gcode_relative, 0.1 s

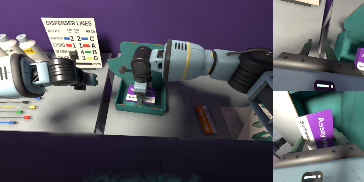R 455 -8 116, -1 -1 -100, 100 -10 -1, 91. L 488 236 155, 51 2 -86, -3 -100 -4, 45. Base. Head 2 56. Camera 147 3 591, 56 2 -83, 4 -100 0

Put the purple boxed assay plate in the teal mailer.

T1 G91 G1 X0.9 Y0.1 Z-0.9 A0.0 B0.0 C0.0 S89.0
